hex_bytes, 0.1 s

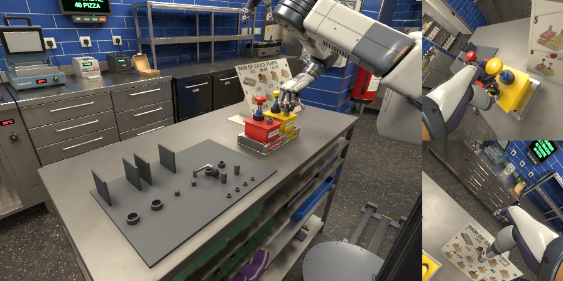R 188 -24 1040, 0 100 0, -83 0 56, 96, tips 15 -12 123, 21 106 124, 4 106 125, -13 107 122, -28 104 102. L 299 286 843, -1 100 0, 97 1 24, 13, tips 15 -32 124, 25 -61 126, 5 -59 124, -10 -43 56, -22 -42 51. Base. Camera 421, 0 45 89, 100 0 0

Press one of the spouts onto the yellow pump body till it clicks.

8008008008008008000008008008008008008008008008008008008008008008007FB8028017F57F77FFDC97F886181A8107C380E7FF7D280E800800800800800800800800800
